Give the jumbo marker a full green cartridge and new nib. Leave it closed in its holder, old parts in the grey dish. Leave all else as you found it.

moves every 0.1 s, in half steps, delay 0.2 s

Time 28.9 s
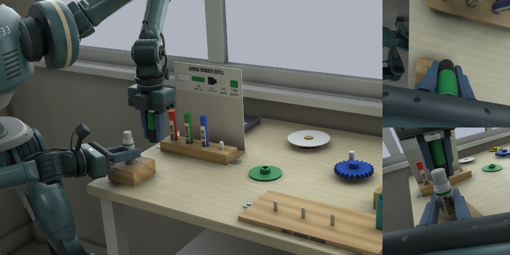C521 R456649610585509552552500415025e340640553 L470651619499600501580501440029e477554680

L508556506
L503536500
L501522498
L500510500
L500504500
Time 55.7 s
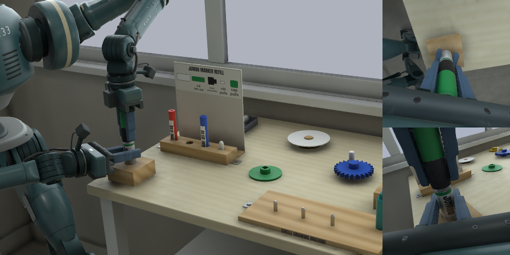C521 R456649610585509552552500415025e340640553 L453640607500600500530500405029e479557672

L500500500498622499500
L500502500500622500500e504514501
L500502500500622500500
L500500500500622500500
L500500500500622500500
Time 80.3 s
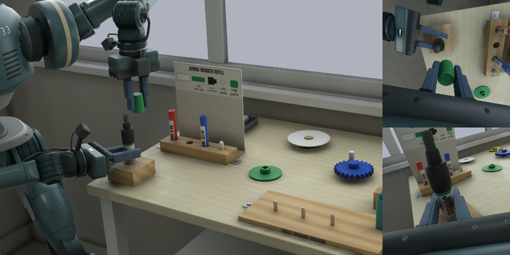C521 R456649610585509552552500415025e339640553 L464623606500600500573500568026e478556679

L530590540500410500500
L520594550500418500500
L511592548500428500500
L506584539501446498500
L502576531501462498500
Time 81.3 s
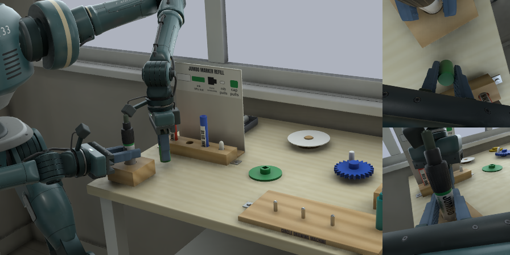C521 R456649610585509552552500415025e339640553 L473663621500600500479500598026e481571686

hold
hold
hold
L500500500500500500516
hold
hold
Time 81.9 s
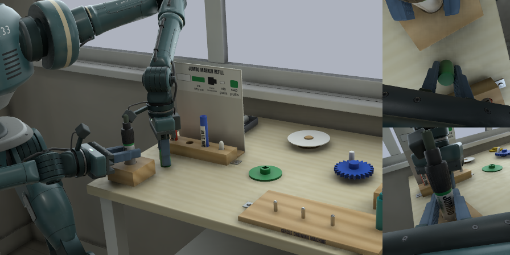C521 R456649610585509552552500415025e339641554 L473664621500600500479500598026e481571685

hold
hold
hold
L500486500
L500460500
L497432498500492500500e490500533
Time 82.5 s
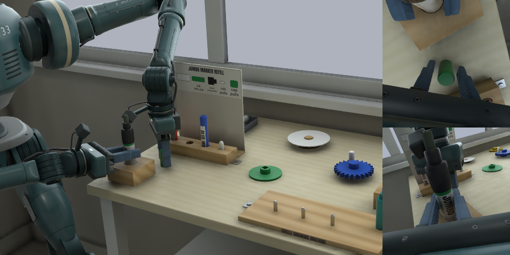C521 R456649610585509552552500415025e339641553 L473664621500600500479500598042e481571686

L489410494500476500500
L480398487500454500484
L468388479502430501500
L460392473502412501500
L456396469502400501500
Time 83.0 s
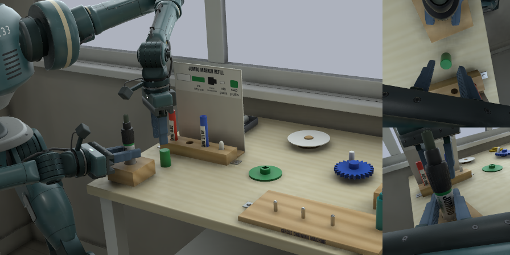C521 R456649610585509552552500415025e339641553 L470643619501600499457501590034e479566691

L453416470502398501500
L453444470502398501500e483438460
L457474470502404501500
L462496474500412503500
L473516480499432502500
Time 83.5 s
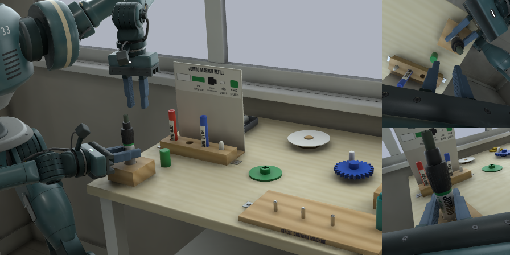C521 R456649610585509552552500415025e339640553 L458621611501600500403501522026e474549681

L484530488499458502500
L492536494500480500500
L496534499
L497524500500500500474
L500512500
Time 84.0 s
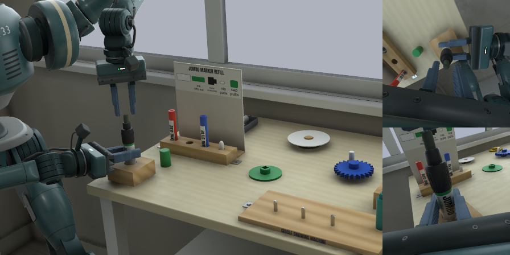C521 R456649610585509552552500415025e339640553 L453627607501600500402501479026e473545674

hold
hold
hold
hold
L500500500
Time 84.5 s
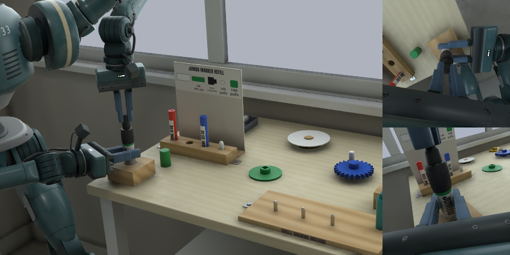C521 R456649610585508552552500415025e339641554 L453629607501600500402501479010e473545674

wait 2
L500486500
L502470501
L504456505499498502500
L512452514500496500500
L530450533500490500500
L552454554500482500500
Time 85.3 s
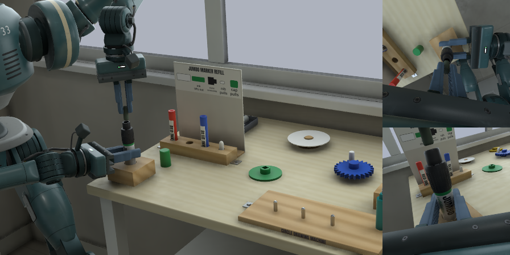C521 R456649610585509552552500415025e339640553 L454621609500600500402500478010e472545679

L570458573500474500500
L584460585501470498500e504596598
L586462592503470500500
L583466590503472500500
L559476564503480500500
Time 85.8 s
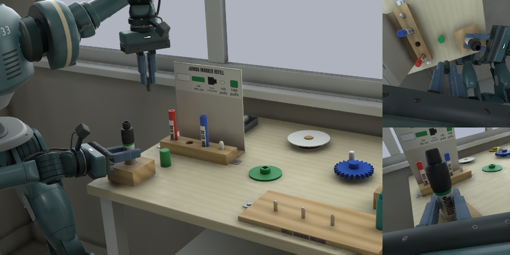C521 R456649610585509552552500415025e340640553 L472610628500600499410499457010e473566703

L534488538504488498500
L520492523504492498500
L518490516501494498500e503520500
L516490515501494498500e502516497
L517492518501494498500e477450530
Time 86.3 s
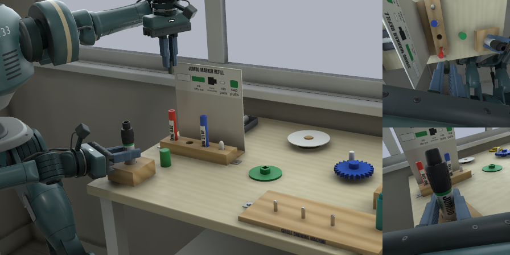C521 R456649610585509552552500415025e340640553 L481606638500600500415500447010e474583706

L518494519500492500500
L522490527497490500500
L522490527497490500500e469452532
Re499496502 L534494535500488500500e460442533
L556492559502480501500e450436537
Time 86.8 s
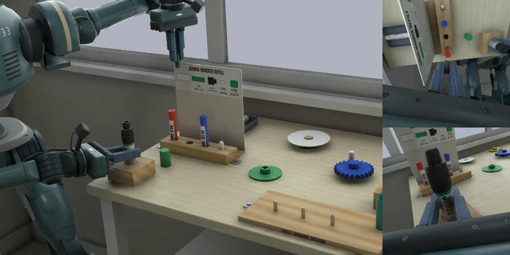C521 R456649610585509552552500415025e339641554 L486603643500600500419500441010e468573712

L569508574500476500500e450454537
L569540572498476499500e460476530
L562574561501478498500
L552598551501482498500
L542610541501486498500
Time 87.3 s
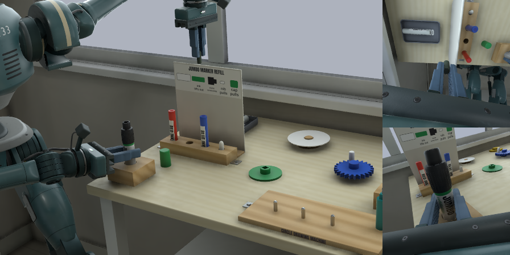C521 R456649610585509552552500415025e339641553 L502611661500600500432500427010e458563720

L535616536500488500500
L528610529500490500500
L520594520500492500500
L512564514
L505532506501498498500
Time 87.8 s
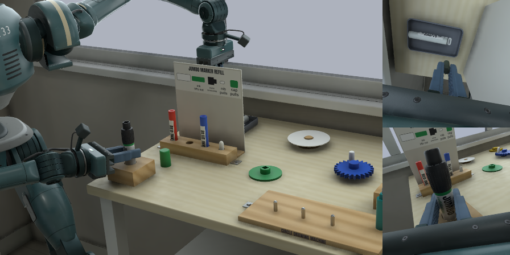C521 R456649610585509552552500415025e339641553 L511641670500600500440500420010e459565720

hold
L498498499
hold
L505502506
L516506522
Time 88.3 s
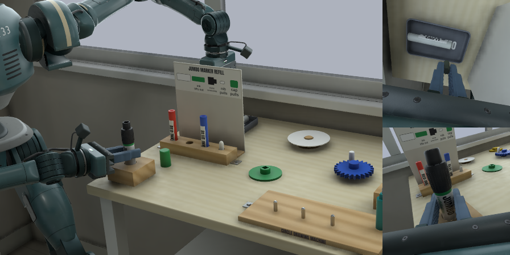C521 R456649610585509552552500415025e339641553 L511643671501600500441501420010e460566720

L523516532
L523528532
L518542523
L510552513
L504554505
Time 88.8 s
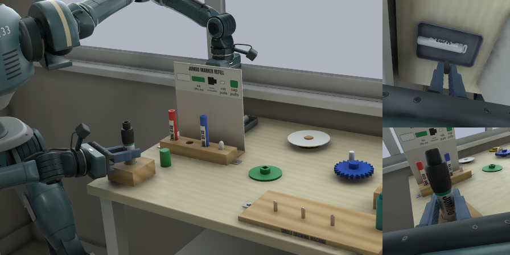C521 R456649610585509552552500415025e339641553 L516650678500600500441501420010e460567720

L502550501
L500542500
L500528500
L500516500
hold
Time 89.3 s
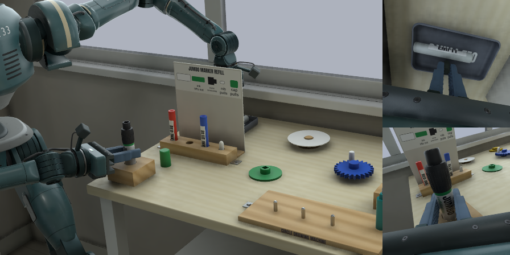C521 R456649610585509552552500415025e339641553 L517661678500600501441501420010e464570717

L500504500499500502500
hold
hold
hold
L500500500
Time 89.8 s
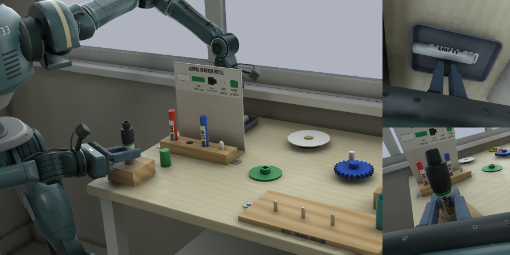C521 R456649610585509552552500415025e339641553 L517661678500600500441500420010e464571717

hold
hold
hold
L500500500500500500514
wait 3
L500492500
L500472497
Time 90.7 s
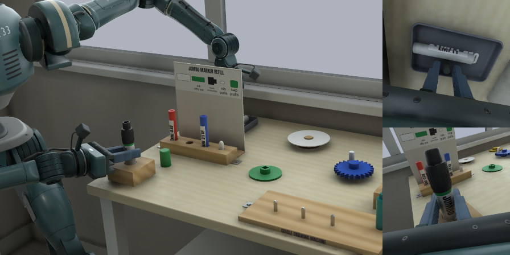C521 R456649610585509552552500415025e339641553 L517661678500600500441500420024e464571717

L499446494500496500500
L497424488500488500500
L495408476500480500500
L493400462500470500500
L492396451500460500500
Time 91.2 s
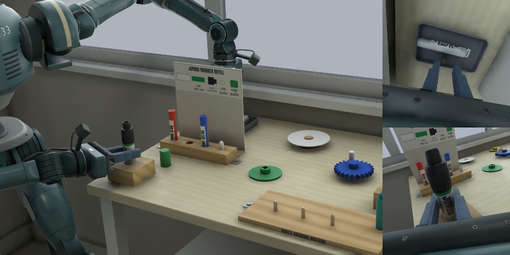C521 R456649610585509552552500415025e339641553 L516645675500600500447500415024e460567719

L490396443502452501500
L490400440500448503500
L491402436499446502500
L490416443500452500500
L494450461500466500500
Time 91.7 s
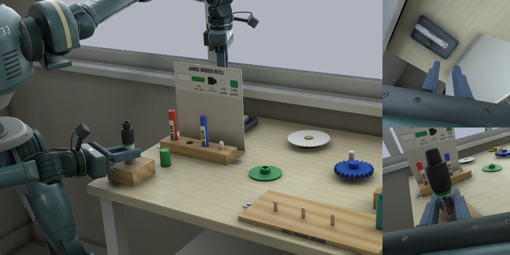C521 R456649610585509552552500415025e339641553 L514618660500600500487500401024e464567716

L497480478499480502500
L499492484499488502500
L498492486500490500500
L498492486500490500500e516528485
L498490486502488501500e518534483
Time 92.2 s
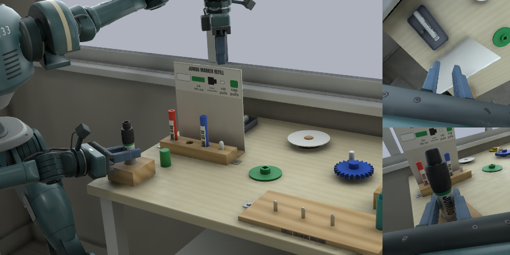C521 R456649610585509552552500415025e339641553 L513610653500600500508500400024e469572712

L499492484500488500500e522542481
L498492486500488500500
L498490486500488500500
L499492494500486500500e504508491
Re499504504 L499492494500486500500e497476500
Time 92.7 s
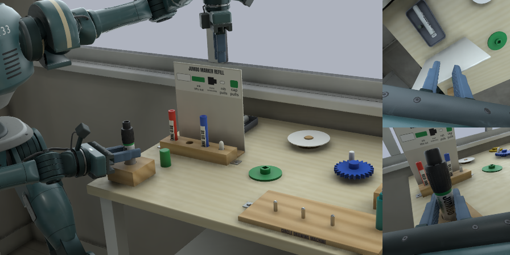C521 R456649610585509552552500415025e339641554 L512608649500600500519500402024e474582707

Re502500497 L496490482500486500500e496448499
L493496450502466501500e492406484
L488502416502440501500e494378458
L485528406499432502500e502402444
L487560420499438502500e508452449
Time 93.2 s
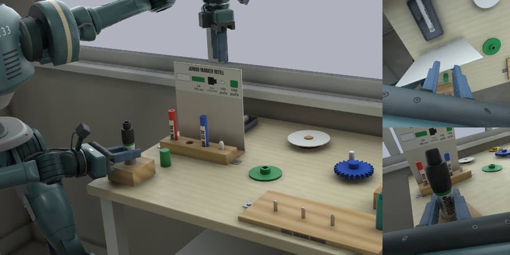C521 R456649610585509552552500415025e339641554 L511607637501600501551501414024e473565703

L492590447499452502500
L494610461500464500500
L496616472498476499500
L497616480497482500500
L498606486499486502500
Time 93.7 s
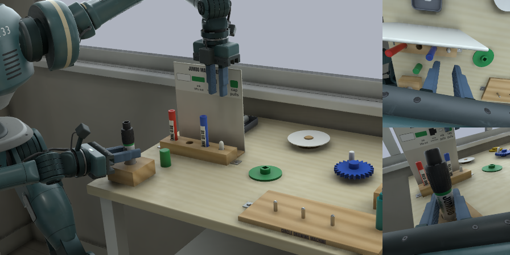C521 R456649610585509552552500415025e339641554 L509629626500600501576500435024e476560691

L498588489500490500500
L499556494498494499500
L500524497
L500502500
hold
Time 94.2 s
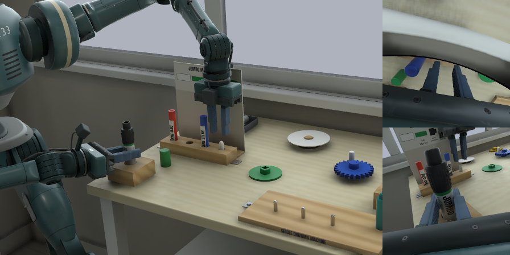C521 R456649610585509552552500415025e339641554 L509648623500600500581500441024e479563685

hold
L500508503
L502516504
L504526505
L505530504
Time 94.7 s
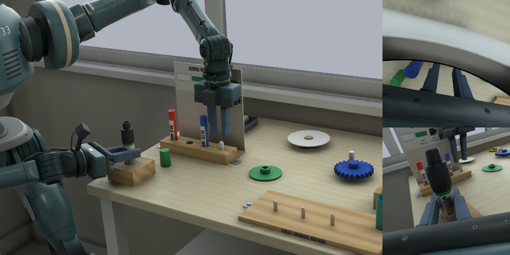C521 R456649610585509552552500415025e339641554 L509650623500600500580500441024e479564685

L503530502
L502528501
L500518500
hold
hold
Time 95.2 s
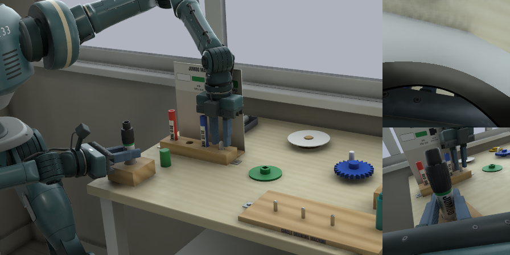C521 R456649610585509552552500415025e339641554 L509657624500600500580500440024e480566683

L500500500500500500476
hold
hold
hold
hold
hold
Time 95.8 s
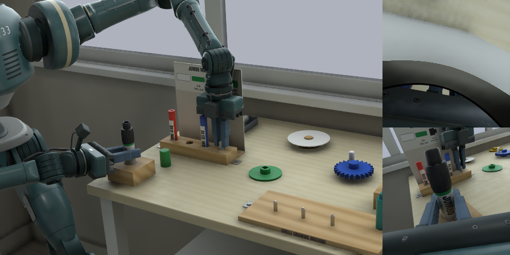C521 R456649610585509552552500415025e339641554 L510656624500600500580500440009e480566683

hold
hold
L500482500
L497458500
L491434498
L482418494
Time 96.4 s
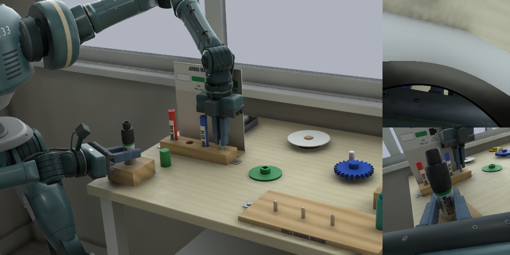C521 R456649610585509552552500415025e339641554 L509653624500600500580500440008e480565685

L458414489
L433418482
L406434475
L390452467502500501500
L381460466
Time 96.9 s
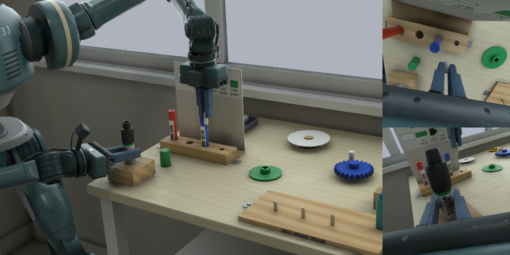C521 R456649610585509552552500415025e339641554 L496632620501600499581499441008e476557690

L378464466
L376466465
L381472466
L394484471502500501500e484458451
L417496478
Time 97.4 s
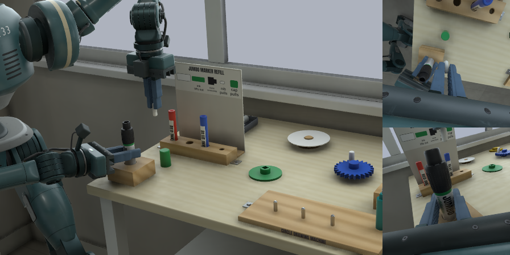C521 R456649610585509552552500415025e339641554 L464623611501600500581499441008e471544682

L454502485
L483502492
hold
hold
hold
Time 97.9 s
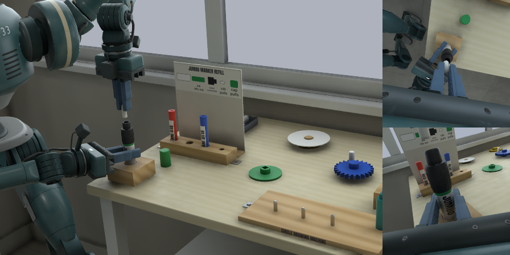C521 R456649610585509552552500415025e339641554 L453622607500600500581500441010e469539675

hold
L503506500
L503512500
L503516500
L502518501
L502520501
L500518500
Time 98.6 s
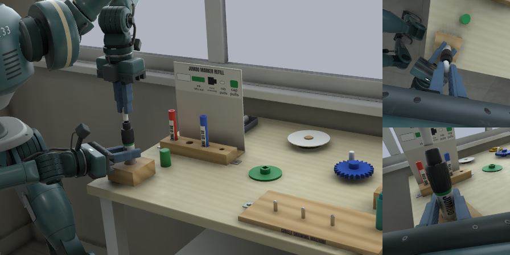C521 R456649610585509552552500415025e339641554 L454625607500600500581500441010e470540674

hold
hold
hold
L502506501
L502512501
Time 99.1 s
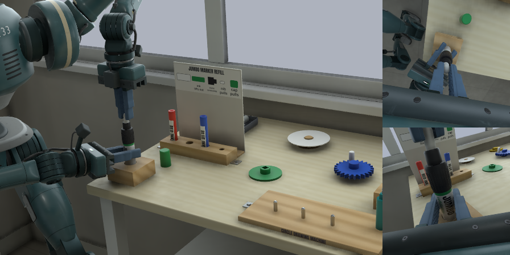C521 R456649610585509552552499415025e340641553 L454628607500600500581500441011e470541673

L502518501
L500522503
L500524503
L500526503
hold
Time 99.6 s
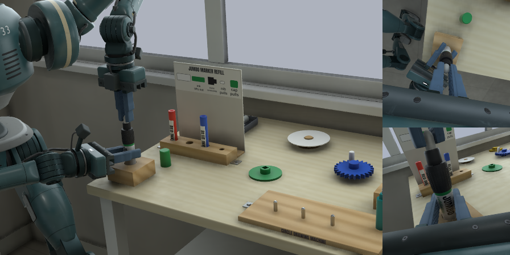C521 R456649610585508552552500415025e339642554 L453629607501600499581499441011e470541672

hold
L503520502
L503512502
L502504504502500501500
L502496504
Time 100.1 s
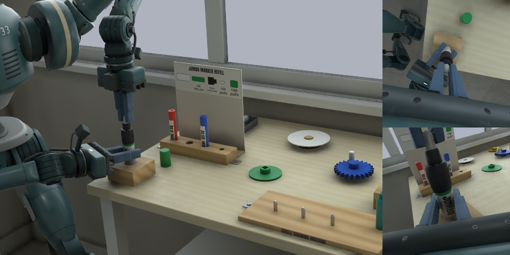C521 R456649610585508552552501414025e339641554 L453629607500600499581499441011e470541672

L500496503
hold
hold
L502498501502500501516
hold
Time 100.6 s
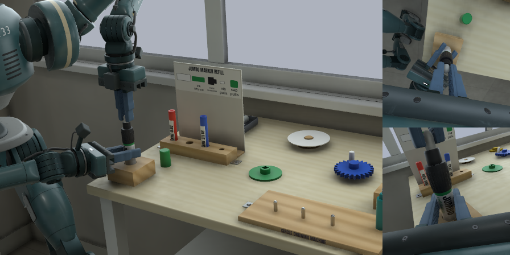C521 R456649610585509552552500415025e340640553 L454629607500600499581499441011e470541673

L500498500
hold
L502490501
L506472505
L519466512498500499516
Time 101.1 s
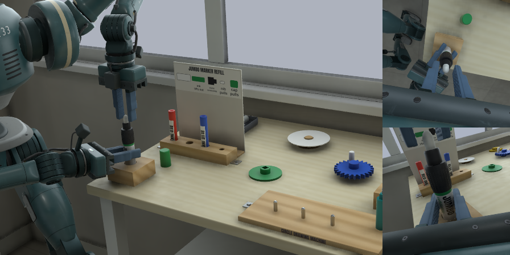C521 R456649610585509552552500415025e339641554 L454628608500600500581500441027e470541673

L535480524
L548516533
L554556538
L552586537
L548602533
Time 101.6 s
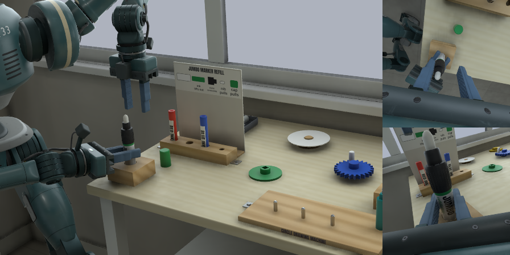C521 R456649610585509552552500415025e339641554 L463628614500600500581500441043e472547684

L540598527e524550505
L532584521
L522556514
L510526507
hold
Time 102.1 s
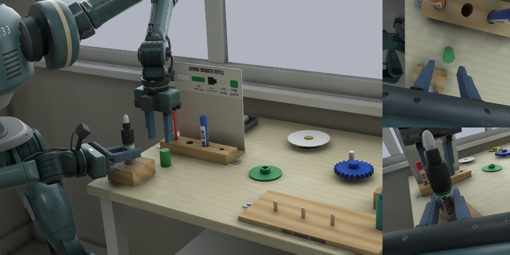C521 R456649610585509552552500415025e339641554 L473651621500600500580500441043e477558686

hold
hold
hold
L500514500
L502528501
L503542500
